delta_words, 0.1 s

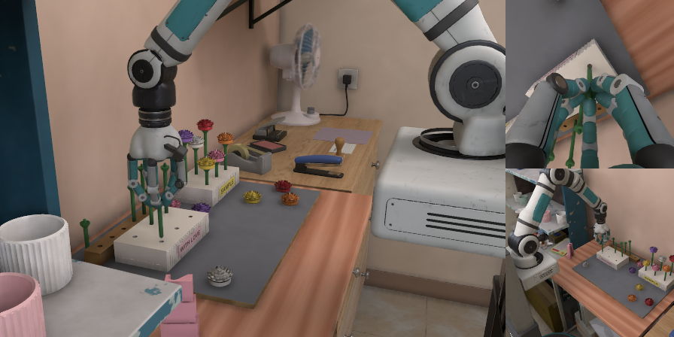R -178 371 911, 0 100 0, -94 0 33, 14, tips 0 -14 146, 14 -5 146, 9 12 146, -9 12 146, -14 -4 146. Base. Camera 521, 0 32 95, 100 -1 0

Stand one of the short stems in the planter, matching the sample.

R down 3 tipaway 0 close 14t500514492i480507487m488483487r512483487l520507486 B500500500
